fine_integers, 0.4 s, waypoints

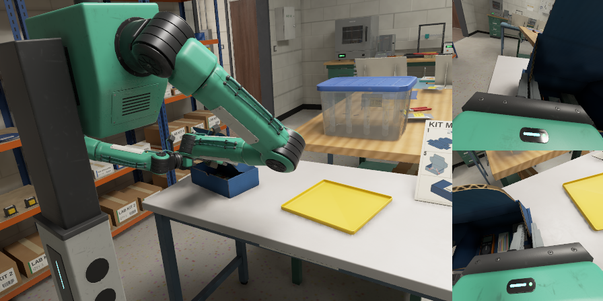R 477 -58 137, 84 -14 -53, -18 -98 -2, 16. L 525 161 113, 98 -11 -14, -11 -99 3, 2. Base. Camera -438 -880 590, 70 65 -31, 65 -75 -9
47729,-5790,13719,26783,-2498,14837,1639,52544,16074,11340,22999,-954,19985,233,0,0,0

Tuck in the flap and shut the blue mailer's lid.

43028,-6630,19332,27470,4739,11752,1639,52530,16043,11175,23053,-921,19883,0,3,3,0
